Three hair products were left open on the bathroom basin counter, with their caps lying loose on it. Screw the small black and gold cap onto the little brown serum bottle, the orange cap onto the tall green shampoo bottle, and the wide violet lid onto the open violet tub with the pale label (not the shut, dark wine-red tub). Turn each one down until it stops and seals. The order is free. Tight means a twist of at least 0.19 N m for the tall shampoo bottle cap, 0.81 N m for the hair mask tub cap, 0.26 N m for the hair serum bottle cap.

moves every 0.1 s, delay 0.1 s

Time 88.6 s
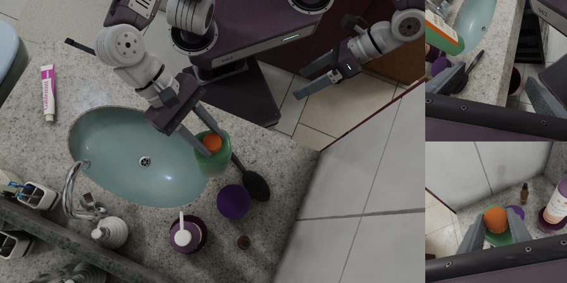C576 R499666290556570455437501422037e484618381 L557700340434572480538555574104e581620404

R454488470499517500500 L510504513493519482500
R455489469499518500500 L509503511495516486500
R455491469499518501500 L508502508496512490500
R456492467499519501500 L506500505498507494500
R458493465498519500500
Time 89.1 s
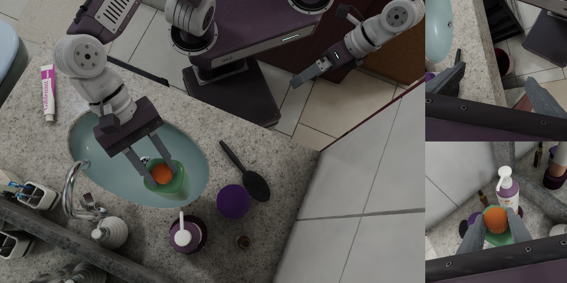C576 R474663273539571441416501446037e478620371 L561702345451586488571548552104e578618409

R463496461498519500500 L501500502500500500500
R469499457498518500500
R481503454498517500500
R491507454497515500500 L501499502
R498512459497511500500
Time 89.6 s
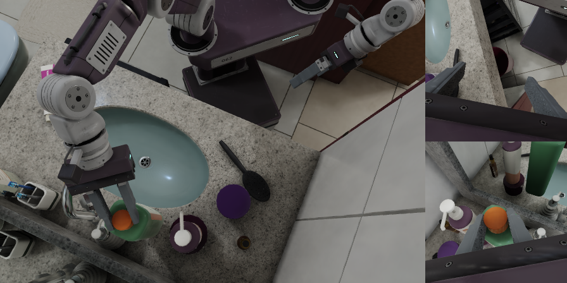C576 R457666247516570431402500478037e471628352 L562703345451587489572547551104e578618410

R498516467498509500500
R496519478499507500500
R496520487499505500500
R497518496499503500500
R500515500
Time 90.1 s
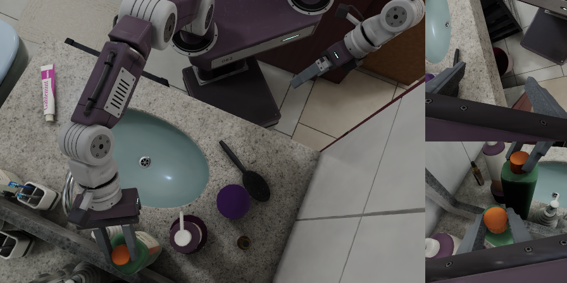C576 R455678235508570429401501489037e471634344 L562703345451587489572547551104e578618410

R501510502
R502508502499500501529
R501502503
hold
R501501502
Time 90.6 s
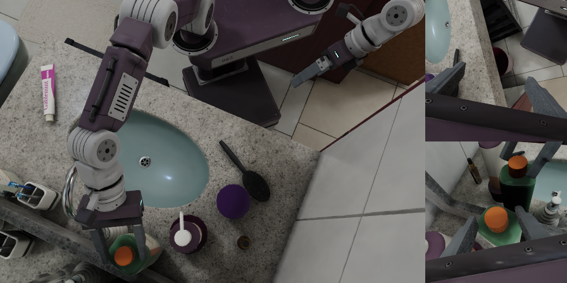C576 R455683235507569428401500490066e471634344 L562702346451587489572547551104e578618410

hold
hold
hold
R501499502
hold
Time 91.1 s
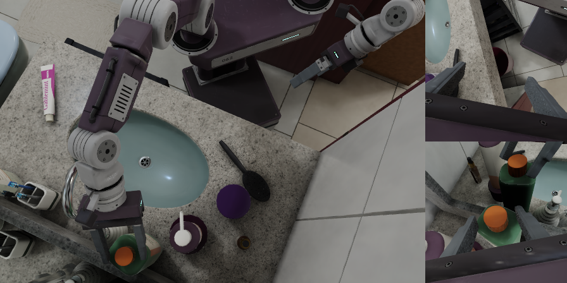C576 R455683234507569428401500490066e471634344 L562703346451587489572547551104e578618409

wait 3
R501498501
hold
hold
R501499501
hold
R501495505
R500489511
R499481518
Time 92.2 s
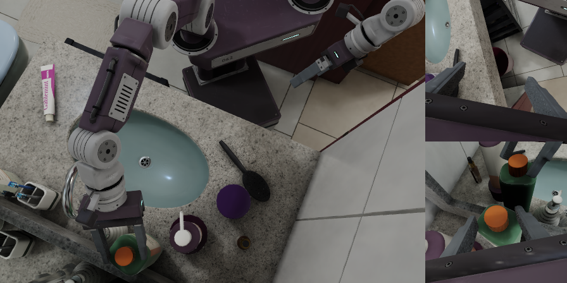C576 R456683235507569428401500490066e471634344 L562703346451587489572547551104e578618409

R498474524
R498472524
R499473519
R499477513
R499483508
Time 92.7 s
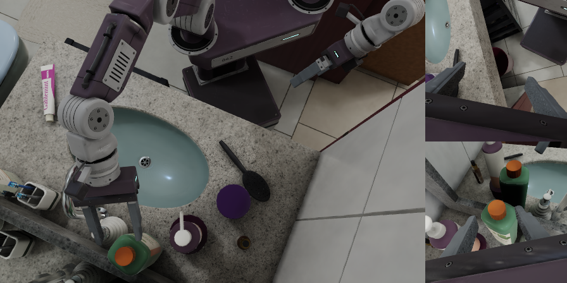C576 R455671245507569428401500490066e473628353 L562702346451587489572547551104e578618409

R500489505
hold
hold
hold
hold
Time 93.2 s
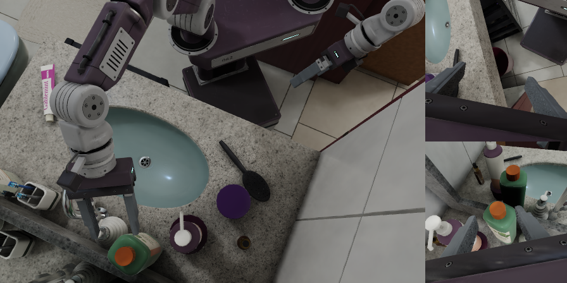C576 R454666247507569428401500490066e473627355 L562702346451587489572547551104e578618409

hold
hold
hold
hold
hold
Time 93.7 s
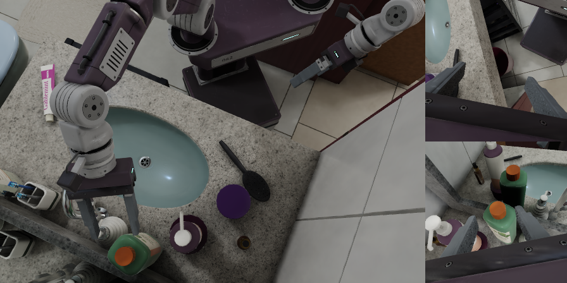C576 R454666247507569428401500490066e473627355 L562702346451587489572547551104e578618409

hold
hold
hold
hold
hold
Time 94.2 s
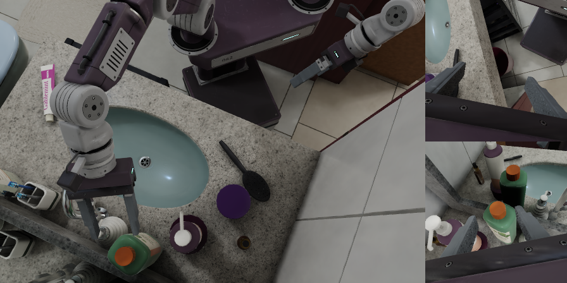C576 R454666247507569428401500490066e473627355 L562702346451587489572547551104e578618409

hold
hold
hold
hold
hold
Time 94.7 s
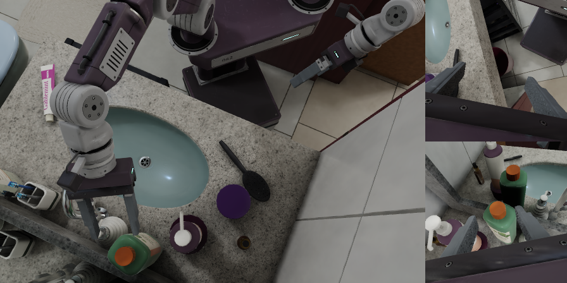C576 R454666247507569428401500490066e473627355 L562702346451587489572547551104e578618409

done
